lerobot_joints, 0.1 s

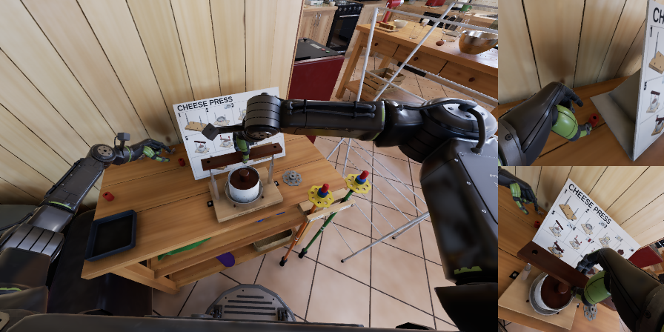R joints 94 19 -92 105 59 -75 72, 484 35 217, 0 0 -100, 95 32 0, 27, tips 16 24 124, 25 66 125, 8 67 125, -10 43 56, -22 42 51. L joints 37 48 -30 60 97 -43 4, 615 363 72, 17 -69 -70, -97 -22 -2, 23, tips 15 -20 124, 15 -73 126, 6 -43 74, -10 -40 66, -22 -39 60. Torso joints 437. Base. Head 2 49. Camera 99 4 603, 66 2 -75, 3 -100 0
{"right_j1.pos": 94.4, "right_j2.pos": 19.2, "right_j3.pos": -91.8, "right_j4.pos": 104.8, "right_j5.pos": 58.7, "right_j6.pos": -75.0, "right_j7.pos": 71.8, "right_grip.pos": 29, "right_thumb_x.pos": 16.2, "right_thumb_y.pos": 24.1, "right_thumb_z.pos": 124.0, "right_index_x.pos": 25.2, "right_index_y.pos": 66.3, "right_index_z.pos": 125.4, "right_middle_x.pos": 7.5, "right_middle_y.pos": 66.8, "right_middle_z.pos": 124.9, "right_ring_x.pos": -10.0, "right_ring_y.pos": 42.7, "right_ring_z.pos": 55.7, "right_little_x.pos": -21.8, "right_little_y.pos": 41.7, "right_little_z.pos": 50.9, "left_j1.pos": 36.9, "left_j2.pos": 47.5, "left_j3.pos": -29.8, "left_j4.pos": 60.4, "left_j5.pos": 97.5, "left_j6.pos": -43.4, "left_j7.pos": 3.9, "left_grip.pos": 24, "left_thumb_x.pos": 14.8, "left_thumb_y.pos": -19.8, "left_thumb_z.pos": 124.1, "left_index_x.pos": 15.3, "left_index_y.pos": -73.3, "left_index_z.pos": 125.8, "left_middle_x.pos": 6.1, "left_middle_y.pos": -43.2, "left_middle_z.pos": 74.3, "left_ring_x.pos": -9.9, "left_ring_y.pos": -40.2, "left_ring_z.pos": 65.8, "left_little_x.pos": -21.7, "left_little_y.pos": -38.7, "left_little_z.pos": 60.0, "t1.pos": 436.9, "forward.pos": 0.0, "left.pos": 0.0, "turn_left.pos": 0.0, "pan.pos": 1.9, "tilt.pos": 48.8}

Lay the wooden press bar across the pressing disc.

{"right_j1.pos": 93.9, "right_j2.pos": 19.0, "right_j3.pos": -92.1, "right_j4.pos": 104.4, "right_j5.pos": 58.4, "right_j6.pos": -74.7, "right_j7.pos": 71.8, "right_grip.pos": 14, "right_thumb_x.pos": 21.9, "right_thumb_y.pos": 64.5, "right_thumb_z.pos": 106.0, "right_index_x.pos": 21.2, "right_index_y.pos": 44.5, "right_index_z.pos": 117.3, "right_middle_x.pos": 5.8, "right_middle_y.pos": 49.1, "right_middle_z.pos": 117.6, "right_ring_x.pos": -10.1, "right_ring_y.pos": 43.0, "right_ring_z.pos": 55.6, "right_little_x.pos": -21.4, "right_little_y.pos": 41.7, "right_little_z.pos": 50.9, "left_j1.pos": 37.1, "left_j2.pos": 47.4, "left_j3.pos": -29.8, "left_j4.pos": 60.2, "left_j5.pos": 97.5, "left_j6.pos": -43.4, "left_j7.pos": 3.8, "left_grip.pos": 24, "left_thumb_x.pos": 15.1, "left_thumb_y.pos": -19.9, "left_thumb_z.pos": 124.4, "left_index_x.pos": 15.2, "left_index_y.pos": -73.5, "left_index_z.pos": 125.8, "left_middle_x.pos": 6.0, "left_middle_y.pos": -43.2, "left_middle_z.pos": 74.0, "left_ring_x.pos": -9.9, "left_ring_y.pos": -40.2, "left_ring_z.pos": 65.6, "left_little_x.pos": -21.3, "left_little_y.pos": -38.7, "left_little_z.pos": 59.6, "t1.pos": 436.7, "forward.pos": 0.1, "left.pos": -0.2, "turn_left.pos": 0.0, "pan.pos": 1.8, "tilt.pos": 48.8}
